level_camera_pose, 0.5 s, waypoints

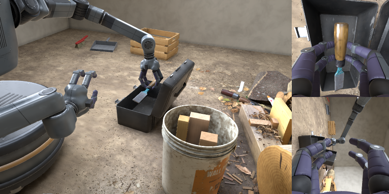R -201 417 860, 12 0 99, 0 -100 0, 52, tips 22 -36 176, 22 35 176, -22 35 176, -22 -36 176. L 62 656 1367, 12 99 -1, 90 -12 -43, 28, tips 22 24 174, 22 -23 174, -22 -23 173, -22 22 173. Camera 814, 2 47 88, 100 -4 0
R450604465512500599500400500052t500500500i500500500m500500500r500500500 L516664592512599499590488457028t500500500i500500500m500500500r500500500

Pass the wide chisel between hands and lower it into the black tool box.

L515681592512599497590488457013t500472487i500540479m500538481r500461480
